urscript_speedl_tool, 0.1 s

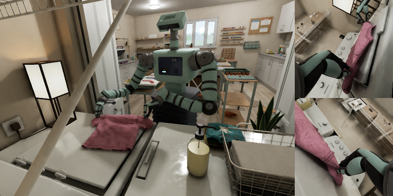R -345 417 830, -14 76 -63, 4 -63 -78, 0, tips 14 32 106, 18 43 106, 6 42 107. L -31 416 782, -28 81 -52, 72 53 45, 0, tips 13 -31 105, 19 -42 106, 2 -41 105. Base. Camera 470, -2 35 94, 100 6 0

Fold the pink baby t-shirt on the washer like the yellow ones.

speedl(in_tool([0.003, -0.025, 0.017, -0.04, -0.02, 0.00]), a=5) # right
rq_move(255) # right
set_thumb([0.000, 0.000, 0.000]) # right
set_index([0.000, 0.000, 0.000]) # right
set_middle([0.000, 0.000, 0.000]) # right
speedl(in_tool([0.013, 0.022, 0.017, 0.03, 0.01, 0.03]), a=5) # left
rq_move(255) # left
set_thumb([0.000, 0.000, 0.000]) # left
set_index([0.000, 0.000, 0.000]) # left
set_middle([0.000, 0.000, 0.000]) # left
set_base([0.000, 0.000, 0.00])
